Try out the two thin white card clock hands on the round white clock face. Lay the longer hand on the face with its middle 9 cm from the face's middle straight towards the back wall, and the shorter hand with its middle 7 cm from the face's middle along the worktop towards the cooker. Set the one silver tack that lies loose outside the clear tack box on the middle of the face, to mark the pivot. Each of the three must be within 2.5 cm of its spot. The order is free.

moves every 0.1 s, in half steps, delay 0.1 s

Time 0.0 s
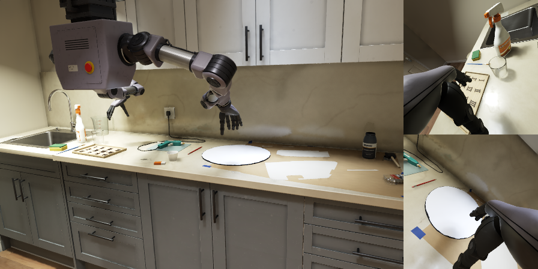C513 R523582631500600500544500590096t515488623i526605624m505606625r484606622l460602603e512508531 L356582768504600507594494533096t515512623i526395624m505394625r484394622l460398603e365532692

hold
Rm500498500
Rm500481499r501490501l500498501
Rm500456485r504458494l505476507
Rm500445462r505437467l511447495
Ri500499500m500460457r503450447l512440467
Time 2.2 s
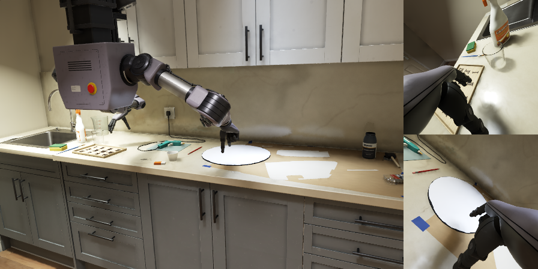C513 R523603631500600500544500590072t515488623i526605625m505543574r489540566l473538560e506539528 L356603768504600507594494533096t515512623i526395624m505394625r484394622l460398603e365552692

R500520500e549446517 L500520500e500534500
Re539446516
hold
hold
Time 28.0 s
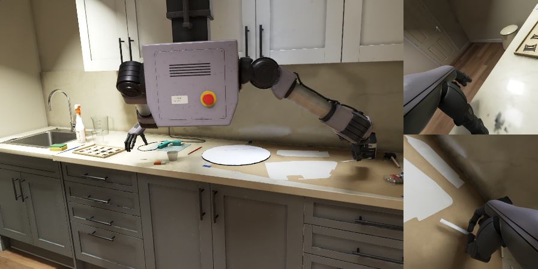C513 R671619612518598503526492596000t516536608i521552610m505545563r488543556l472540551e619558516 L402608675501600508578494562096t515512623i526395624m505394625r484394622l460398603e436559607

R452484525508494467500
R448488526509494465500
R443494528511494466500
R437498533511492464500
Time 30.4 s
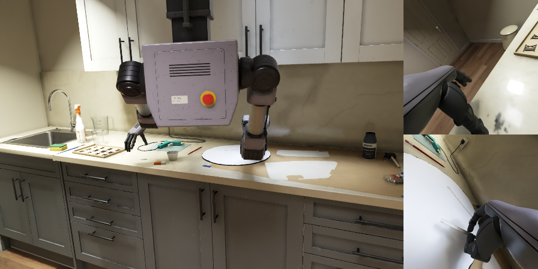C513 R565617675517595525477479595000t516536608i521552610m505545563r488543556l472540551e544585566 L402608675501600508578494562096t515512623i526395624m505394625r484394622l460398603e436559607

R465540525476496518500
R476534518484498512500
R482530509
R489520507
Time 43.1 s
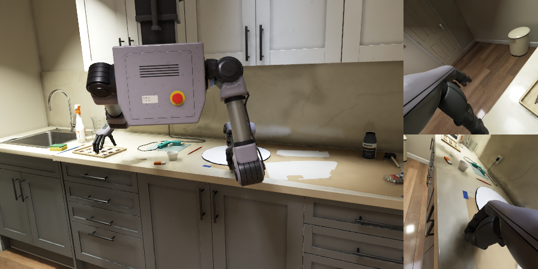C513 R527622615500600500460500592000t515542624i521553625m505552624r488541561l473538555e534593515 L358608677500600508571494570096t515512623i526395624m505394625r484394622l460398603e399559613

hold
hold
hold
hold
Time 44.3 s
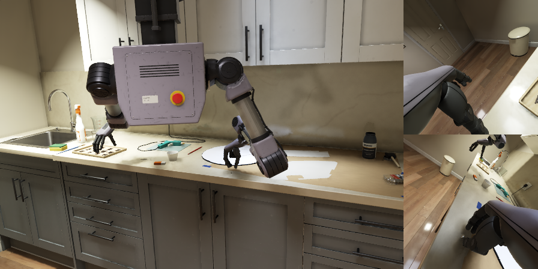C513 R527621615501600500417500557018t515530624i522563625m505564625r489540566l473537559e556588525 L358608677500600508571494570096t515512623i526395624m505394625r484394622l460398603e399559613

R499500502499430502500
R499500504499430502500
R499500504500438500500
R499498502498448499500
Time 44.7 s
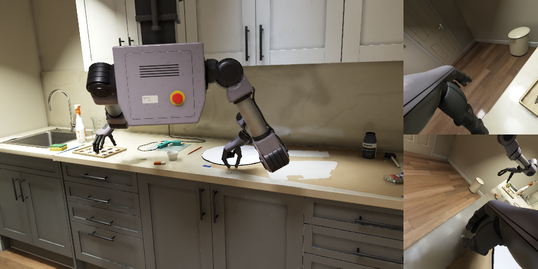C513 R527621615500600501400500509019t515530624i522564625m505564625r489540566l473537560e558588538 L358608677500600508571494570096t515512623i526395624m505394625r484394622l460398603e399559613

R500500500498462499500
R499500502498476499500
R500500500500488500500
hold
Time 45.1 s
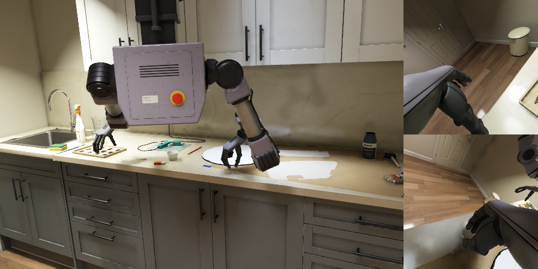C513 R527621616500600500402500479019t515530624i522564625m505564625r489540566l473537560e553591546 L358608677500600508571494570096t515512623i526395624m505394625r484394622l460398603e399559613

hold
hold
R498510499498500499500
R497520497
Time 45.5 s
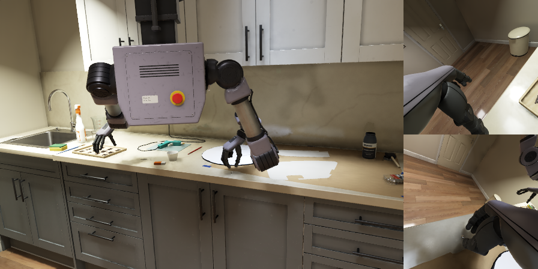C513 R527621616500600501403500478019t515530624i522564625m505564625r489540566l473537560e552591547 L358608677500600508571494570096t515512623i526395624m505394625r484394622l460398603e399559613

R495524494
R497524497
R501520498
R500514500
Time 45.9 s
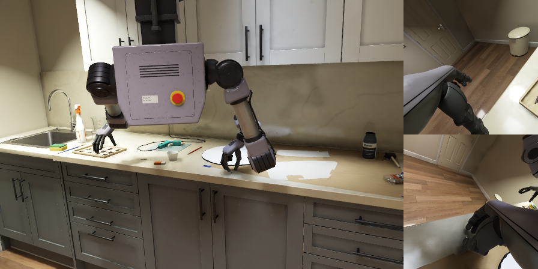C513 R526625615500600500403500477019t515530624i522564625m505564625r489540566l473537560e549592546 L358608677500600508571494570096t515512623i526395624m505394625r484394622l460398603e399559613

hold
hold
hold
Rt500502500i500499500m500498500
Rt500505500i500495500m500495500
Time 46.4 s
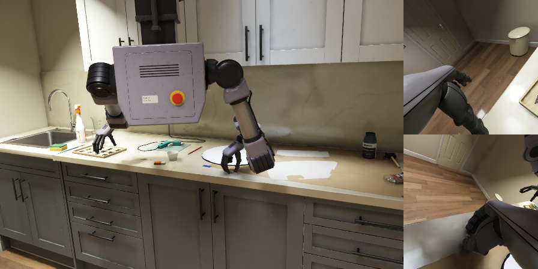C513 R526627615500600500403500477019t515530624i522564625m505564625r489540566l473537560e548592545 L358608677500600508571494570096t515512623i526395624m505394625r484394622l460398603e399559613

Rt500505500m500495500
Rt500505500i500495500m500495500
Rt500505500i500495500m500495500
Rt500504500i500495500m500495500
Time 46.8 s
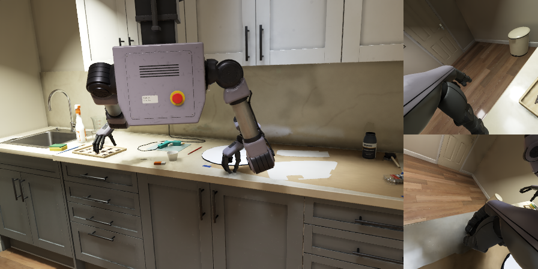C513 R526627615500600500403500477007t515536624i521558625m505558626r489540566l473537560e548592545 L358608677500600508571494570096t515512623i526395624m505394625r484394622l460398603e399559613

Rt500505500i499495500m500494500
Rt500505500i500495500m500495500
Rt500501499i500499499m500499499
Rt501504498i500498499m500498498r500500499l500500498
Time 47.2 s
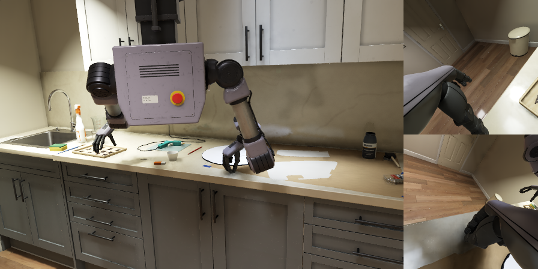C513 R526627615500600500403500477000t515539625i521553626m505553626r489540566l473537560e548592545 L358608677500600508571494570096t515512623i526395624m505394625r484394622l460398603e399559613

Ri500499499r500500497
Rt501505499i500497500m500497499l500500497
Rt500504499i500497499r500500497
Rm500497499r500501498l500501498
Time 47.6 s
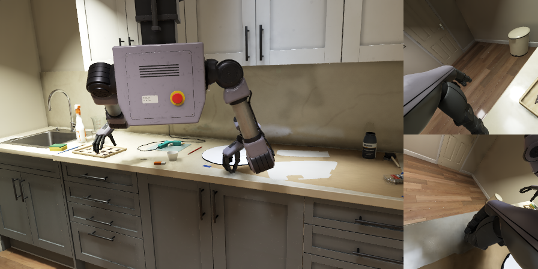C513 R526627615500600500403500477000t515541624i521553626m505553625r489540563l473538557e548592545 L358608677500600508571494570096t515512623i526395624m505394625r484394622l460398603e399559613

Rr500501498
hold
R502498501
R502494501
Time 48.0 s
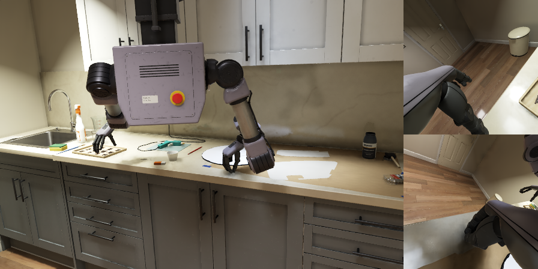C513 R526627615500600500403500477000t515541624i521552625m505552625r488541561l473538556e548592545 L358608677500600508571494570096t515512623i526395624m505394625r484394622l460398603e399559613

R500488500
R498482499l500500499
R500474500i500499500
R502472501
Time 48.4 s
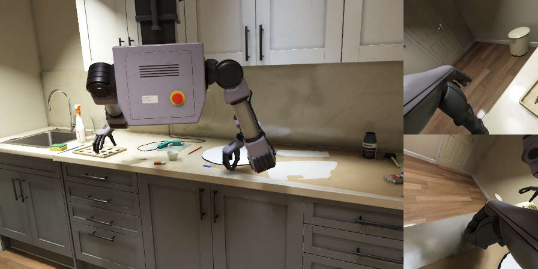C513 R526624615500600500403500478000t515542623i521551625m505551625r488541561l473538555e549592546 L358608677500600508571494570096t515512623i526395624m505394625r484394622l460398603e399559613

R502482501
hold
hold
hold
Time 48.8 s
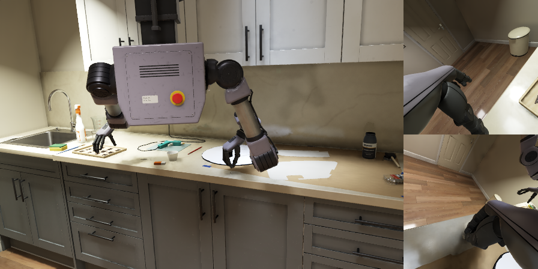C513 R527621615500600500403500477000t515542624i521552625m505551625r488541561l473538555e552591546 L358608677500600508571494570096t515512623i526395624m505394625r484394622l460398603e399559613

hold
hold
hold
hold
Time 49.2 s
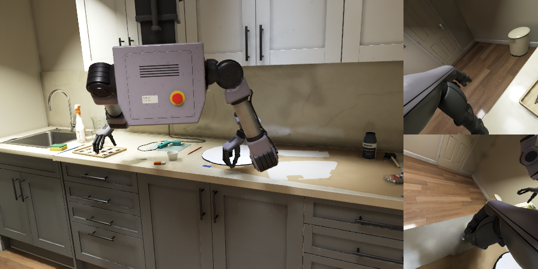C513 R527621615500600500403500477000t515542624i521552625m505551625r488541561l473538555e552591546 L358608677500600508571494570096t515512623i526395624m505394625r484394622l460398603e399559613

hold
hold
hold
hold
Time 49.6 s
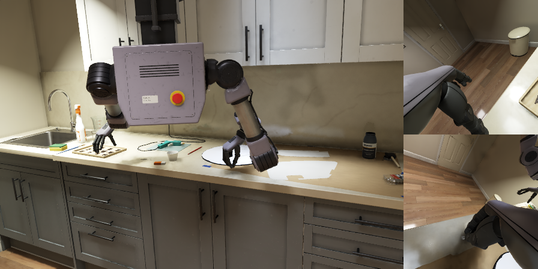C513 R527621615500600500403500477000t515542624i521552625m505551625r488541561l473538555e552591546 L358608677500600508571494570096t515512623i526395624m505394625r484394622l460398603e399559613

hold
hold
R498502499
R498504499t501500500i500501500m500502500r500500501l500500501
R498506499t500493500i501507500m500508500r500499503l500499503
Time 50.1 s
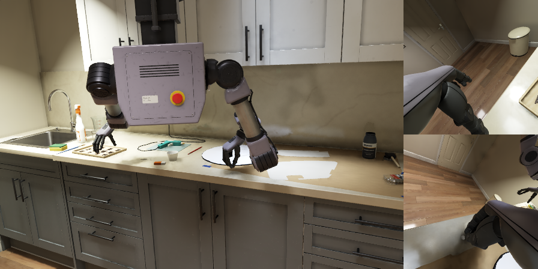C513 R526621615500600500403500477000t515542624i521552625m505551625r488541561l473538555e552591546 L358608677500600508571494570096t515512623i526395624m505394625r484394622l460398603e399559613

R498508499t500489501i501512501m500512501r500499505l500499504
R498508499t500489501i501510500m500510501l500499504
R498508499l500500502
R500512500m500502500
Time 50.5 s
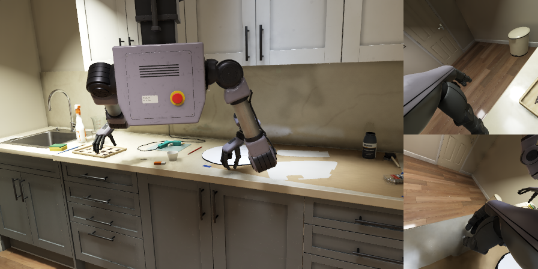C513 R526623615500600500403500478017t515531625i522563626m505563626r489540566l473537559e550592546 L358608677500600508571494570096t515512623i526395624m505394625r484394622l460398603e399559613

R501516498
R501516498
R500514500
R500512500
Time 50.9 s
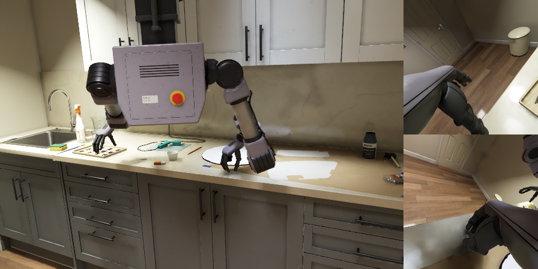C513 R526626615500600500403500477019t515530625i522564625m505564625r489540566l473537560e549592545 L358608677500600508571494570096t515512623i526395624m505394625r484394622l460398603e399559613

R498508499
R500504500
hold
hold
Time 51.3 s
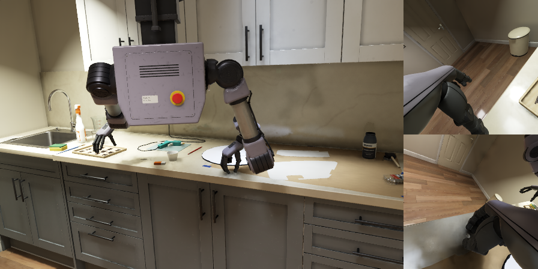C513 R526627615500600500403500478019t515530625i522564625m505564625r489540566l473537560e548593545 L358608677500600508571494570096t515512623i526395624m505394625r484394622l460398603e399559613

R500500500
Rt500503500i500499500m500498500
Rt500506500i500495500m500495500
Rt500506500m500495500
Rt500506500i500495500m500494500
Rt500505500i500495500m500494500
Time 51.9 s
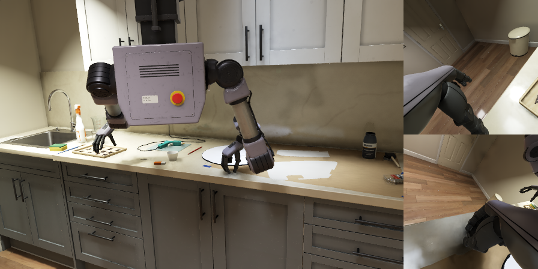C513 R526627615500600500403500477011t515534625i522560625m505560626r489540566l473537560e548593545 L358608677500600508571494570096t515512623i526395624m505394625r484394622l460398603e399559613

Rt500505500i500495500m500494500
Rt500505500i499495500m500494500
Rt500504500i499495500
Rt501506498i500497499m500497498r500500499l500500499
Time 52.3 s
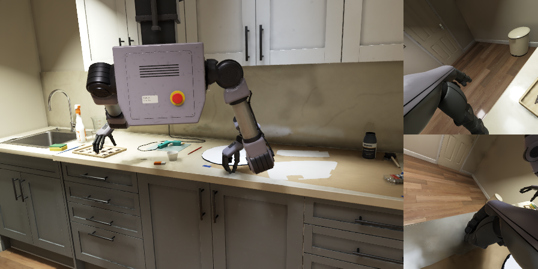C513 R526627615500600500403500477000t515540625i521555626m505553626r489540566l473537560e548593545 L358608677500600508571494570096t515512623i526395624m505394625r484394622l460398603e399559613

Rr500500497l500500498
Rt500507498i500498499m500497498l500500497
Rt500505499r500500497
Rr500501498l500501498
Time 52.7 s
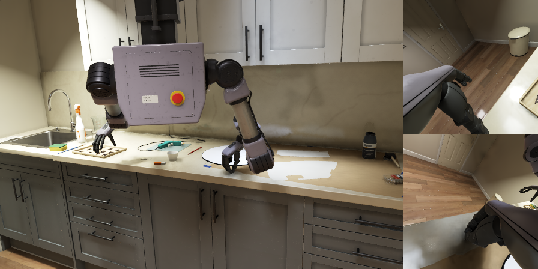C513 R526627615500600500403500477000t515543624i521553625m505551625r489540563l473538558e548593545 L358608677500600508571494570096t515512623i526395624m505394625r484394622l460398603e399559613

Rr500501498
R500498500l500501499
R500494500
R500486500
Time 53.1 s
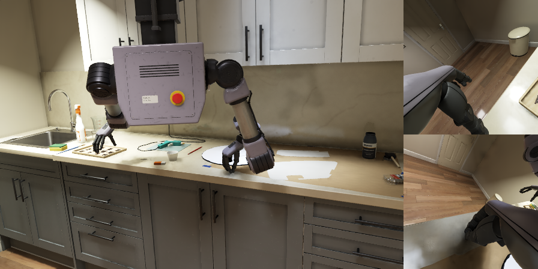C513 R526627615500600500403500478000t515544624i521553625m505551625r488541561l473539556e548593545 L358608677500600508571494570096t515512623i526395624m505394625r484394622l460398603e399559613

R500480500
R500474500
R500472500
R500482500
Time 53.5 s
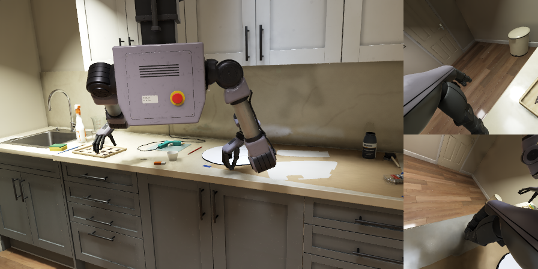C513 R526622615500600500403500477000t515544624i521553625m505551625r488541561l473539555e550592546 L358608677500600508571494570096t515512623i526395624m505394625r484394622l460398603e399559613

hold
R500500500499500502500
hold
R500500500
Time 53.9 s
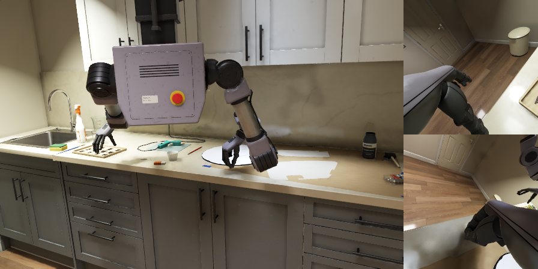C513 R526621615500600500403500477000t515544624i521553625m505551625r488541561l473539555e551591546 L358608677500600508571494570096t515512623i526395624m505394625r484394622l460398603e399559613

R499498502
R501492511506502500500
R504482522513506500500
R506478533520510498500
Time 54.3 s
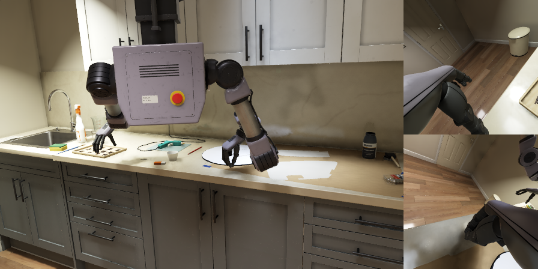C513 R526620616500600501402500478000t515544624i521553625m505551625r488541561l473539555e552591546 L358608677500600508571494570096t515512623i526395624m505394625r484394622l460398603e399559613

R506476542528514498500
R507480550535518501500
R509484557541522502500
R510490562545526503500
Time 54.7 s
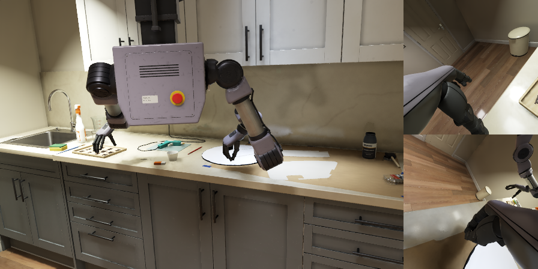C513 R527615625502598520401504488000t515544624i521553625m505551625r488541561l473539555e556589545 L358608677500600508571494570096t515512623i526395624m505394625r484394622l460398603e399559613

R508494561546526506500
R509498566546526508500
R510502568543528511500
R512502581535534517500
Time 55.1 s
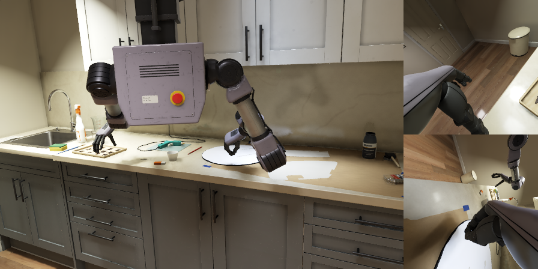C513 R530613642505585552401499510000t515544624i521553625m505551625r488541561l473539555e557589539 L358608677500600508571494570096t515512623i526395624m505394625r484394622l460398603e399559613

R515502588523536522500
R515500595501536523500
R513500592480532523500
R510500583466530521500
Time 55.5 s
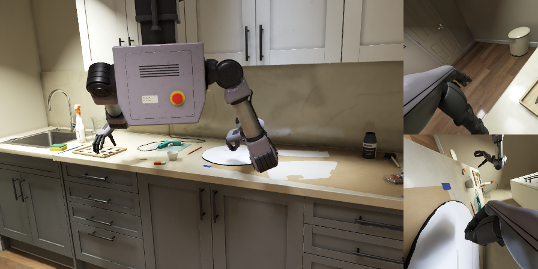C513 R533613658507580559406484532000t515544624i521553625m505551625r488541561l473539555e551591545 L358608677500600508571494570096t515512623i526395624m505394625r484394622l460398603e399559613

R510504576461528517500
R509512574458526514500i500497499
R509516574457526512500
R509524572459524510500
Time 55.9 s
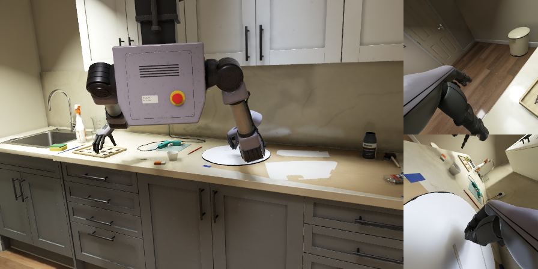C513 R535616676504595530419485557000t515544624i521553625m505551625r488541561l473539555e544589569 L358608677500600508571494570096t515512623i526395624m505394625r484394622l460398603e399559613

R508530563462520507500
R507532546469516505500
R504528535479512502500
R502524521487508500500
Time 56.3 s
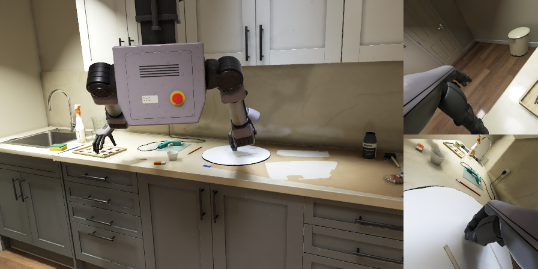C513 R537621686500600507428496569000t515544624i521553625m505551625r488541561l473539555e538579591 L358608677500600508571494570096t515512623i526395624m505394625r484394622l460398603e399559613

R500518513494504500500
R500508506498502499500
hold
hold
